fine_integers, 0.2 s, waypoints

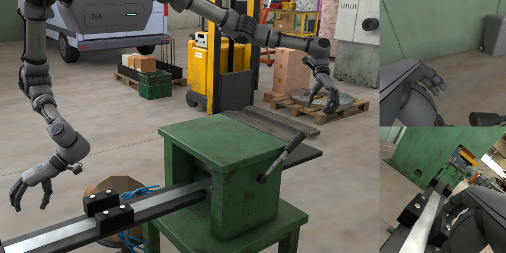R 208 -367 931, 0 -31 -95, 1 -95 31, 56, tips 15 11 125, 24 82 125, 5 82 125, -14 82 122, -36 83 110. L 430 648 1127, 1 -50 -87, -100 -2 0, 62, tips 15 -8 125, 24 -85 126, 5 -85 125, -14 -85 122, -36 -85 110. Camera 1286 -504 1565, -78 52 -36, 55 83 0
20837,-36732,93092,28235,172,-5,5637,1461,1082,12470,2370,8234,12548,500,8203,12540,-1392,8217,12211,-3551,8253,10960,43035,64787,112674,19449,-19143,5205,6172,1525,-845,12452,2395,-8501,12553,500,-8533,12511,-1419,-8505,12182,-3609,-8529,10958

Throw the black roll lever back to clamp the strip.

done
